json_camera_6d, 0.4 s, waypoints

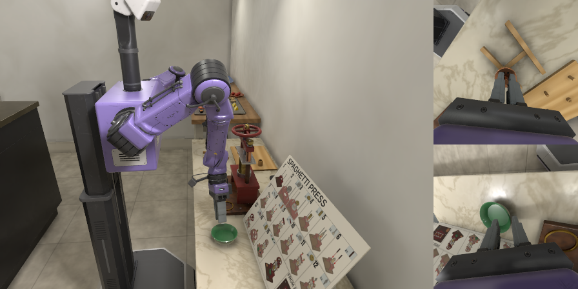R 14 254 944, 9 100 4, -25 -2 97, 28. L 5 34 1434, -2 91 42, 76 -26 60, 11. Base. Camera 673, 1 -91 -41
{"right": {"position": [0.014, 0.254, 0.944], "rotation": [-0.963, 0.095, -0.251, -0.254, -0.016, 0.967], "gripper": 0.028}, "left": {"position": [0.005, 0.034, 1.434], "rotation": [-0.655, -0.325, 0.683, 0.756, -0.262, 0.600], "gripper": 0.011}, "base": [0.000, 0.000, 0.000]}

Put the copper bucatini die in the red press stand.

{"right": {"position": [0.014, 0.254, 0.944], "rotation": [-0.963, 0.095, -0.251, -0.254, -0.017, 0.967], "gripper": 0.028}, "left": {"position": [0.015, 0.100, 1.267], "rotation": [-0.600, -0.337, 0.726, 0.800, -0.240, 0.550], "gripper": 0.000}, "base": [0.000, 0.000, 0.000]}
